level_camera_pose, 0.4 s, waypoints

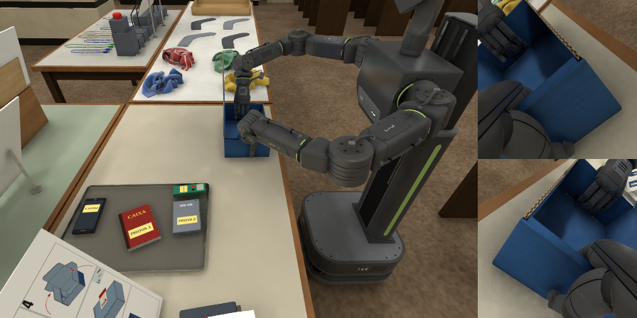R 34 616 1015, 3 100 6, -5 6 -100, 4, tips 13 43 100, 18 58 104, 3 60 104, -11 62 102, -25 90 85. L 49 629 766, 1 100 -5, 9 -5 -99, 5, tips 13 -30 104, 18 -46 103, 3 -48 104, -11 -48 102, -24 -49 91. Base. Camera 642, 1 65 76, 100 -1 0
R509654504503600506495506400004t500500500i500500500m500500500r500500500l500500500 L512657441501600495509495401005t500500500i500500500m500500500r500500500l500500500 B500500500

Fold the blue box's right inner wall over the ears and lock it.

R508658504504600508495508401000t503518489i499486496m500491498r500495499l499503498 L513662440504600495510495401000t502482493i500506498m500502500r500502498l501501500
